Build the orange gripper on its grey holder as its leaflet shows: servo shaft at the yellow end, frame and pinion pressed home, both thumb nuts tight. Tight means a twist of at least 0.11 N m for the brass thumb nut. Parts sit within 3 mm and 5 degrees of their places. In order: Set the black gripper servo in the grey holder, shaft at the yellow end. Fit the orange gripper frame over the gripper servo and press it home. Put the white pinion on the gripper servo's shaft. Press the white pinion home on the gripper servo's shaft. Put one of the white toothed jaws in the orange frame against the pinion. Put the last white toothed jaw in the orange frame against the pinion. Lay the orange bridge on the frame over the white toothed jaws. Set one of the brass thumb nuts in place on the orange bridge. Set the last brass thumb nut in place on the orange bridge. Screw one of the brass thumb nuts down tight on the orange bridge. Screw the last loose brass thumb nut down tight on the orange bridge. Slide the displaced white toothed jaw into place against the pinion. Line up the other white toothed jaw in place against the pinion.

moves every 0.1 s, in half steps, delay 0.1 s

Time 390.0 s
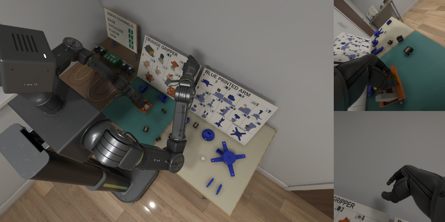C564 R518664395494554584548427550011t513523604i513556605m506536562r491533556l482534549e497699286 L448742375500600500412500548005t512473604i513449606m505463559r492466553l482467548e370665420

hold
Lt499489497i502511496
Lt499489497i502511496
hold
hold
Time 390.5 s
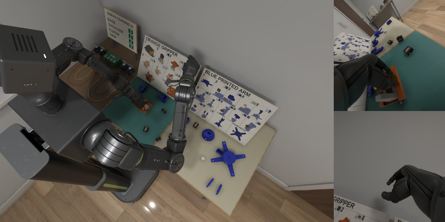C564 R518664395494554584548427550011t513523604i513556605m506536562r491533556l482534549e497699286 L448742375500600500412500548004t511473604i515450606m505463559r492466553l482467548e370665420

Lt499500500i502500500
Lt498503500i503497500
Lt497504500i502496500
Lt499504500
Lt502503500i498498500
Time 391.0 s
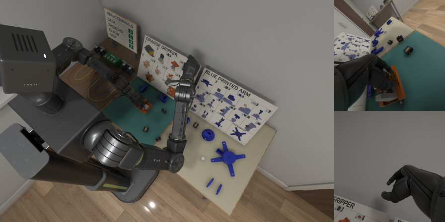C564 R518664395494554584548427550011t513523604i513556605m506536562r491533556l482534549e497699286 L448742375500600500412500548009t508476604i518446606m505463559r492466553l482467548e370665420

Lt505502500i496499500
Lt505501500i495499500
Lt504498500i497502500
Lt502493499i500507499
Lt501487498i501512498
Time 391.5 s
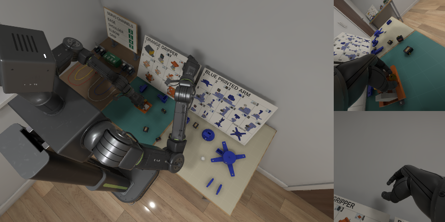C564 R518664395494554584548427550011t513523604i513556605m506536562r491533556l482534549e497699286 L448742375500600500412500548012t513478604i513445606m505463559r492466553l482467548e370665420

Lt500487497i501513497
Lt498490497i502512497
Lt498490497
Lt498490497
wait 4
Lt499489497
hold
Lt500502500i501498499
